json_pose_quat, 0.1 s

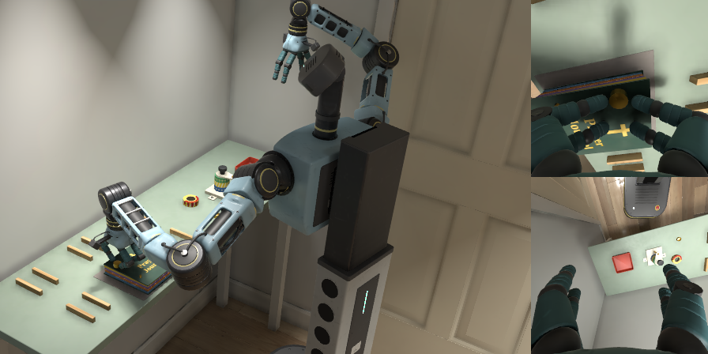R 406 -269 415, 0 0 -100, 0 100 0, 112, tips 19 -66 131, 19 66 131, -19 66 131, -19 -66 131. L 336 457 34, 0 -9 -100, 100 3 0, 25, tips 19 21 109, 19 -20 109, -19 -20 109, -19 20 109. Base. Camera -856 1266 1104, 58 -66 -48, -72 -69 8
{"right": {"position": [0.406, -0.269, 0.415], "rotation": [0.000, -0.001, -1.000, 0.001], "gripper": 0.112, "thumb": [0.019, -0.066, 0.131], "index": [0.019, 0.066, 0.131], "middle": [-0.019, 0.066, 0.131], "ring": [-0.019, -0.066, 0.131]}, "left": {"position": [0.336, 0.457, 0.034], "rotation": [0.031, 0.694, 0.718, -0.030], "gripper": 0.025, "thumb": [0.019, 0.021, 0.109], "index": [0.019, -0.020, 0.109], "middle": [-0.019, -0.020, 0.109], "ring": [-0.019, 0.020, 0.109]}, "base": [0.000, 0.000, 0.000]}

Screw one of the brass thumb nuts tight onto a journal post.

{"right": {"rotation": [0.001, -0.001, -1.000, 0.001]}, "left": {"position": [0.348, 0.461, 0.034], "rotation": [0.038, 0.431, 0.901, -0.020], "index": [0.019, -0.021, 0.109]}}
